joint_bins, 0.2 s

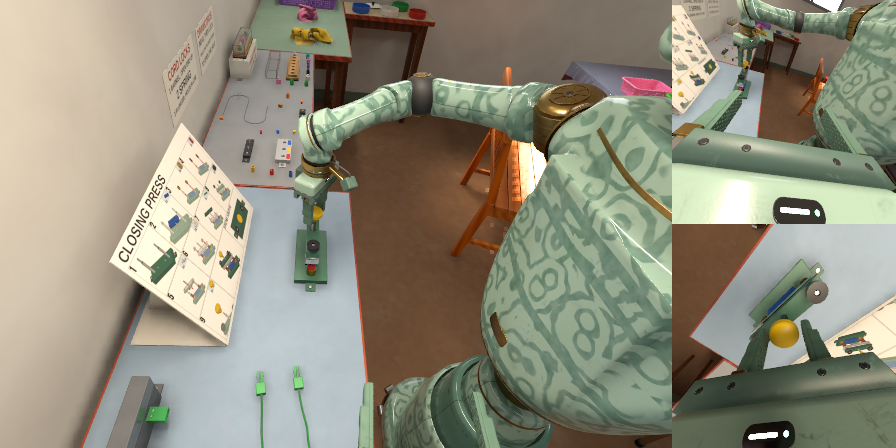R joints 69 54 -72 99 110 -109 108, 472 -303 157, 0 0 -100, 50 86 0, 46. L joints 18 37 0 114 154 -107 163, 358 172 315, -14 -97 -18, -99 12 10, 110. Torso joints 377. Base. Camera 503 326 738, -10 -71 -70, -99 4 10

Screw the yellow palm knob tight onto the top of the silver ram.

123 127 135 128 128 122 46 107 128 128 128 128 128 128 128 255 128 128 128 128
